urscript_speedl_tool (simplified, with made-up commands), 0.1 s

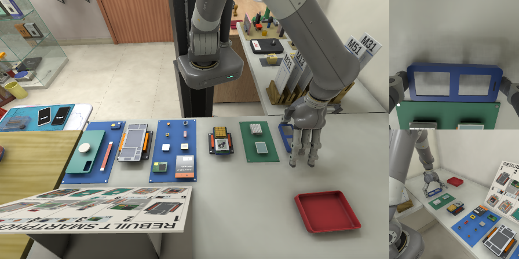R 340 552 368, 0 100 -2, 0 -2 -100, 120, tips 0 -72 176, 30 112 166, 0 71 178, -30 112 166. Base. Camera 586, -3 80 60, 100 4 0

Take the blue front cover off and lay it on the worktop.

speedl(in_tool([0.001, -0.004, 0.047, 0.00, 0.00, 0.00]), a=5)
rq_move(80)
set_thumb([0.000, 0.000, 0.000])
set_index([0.000, 0.000, 0.000])
set_middle([0.000, 0.000, 0.000])
set_ring([0.000, 0.000, 0.000])
set_base([0.000, 0.000, 0.00])
